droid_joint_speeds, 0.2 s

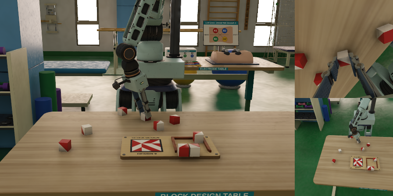R joints -10 42 -31 133 53 41 -13, 296 -31 36, -20 27 -94, -81 -58 0, 31. Torso joints 375. Base. Camera 1600 -66 446, -97 3 -26, 3 100 1

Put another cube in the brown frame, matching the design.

[-0.22, -0.16, -0.22, 0.01, -0.14, 0.17, 0.17, 0.86, 0.005, 0.000, 0.000, 0.00]
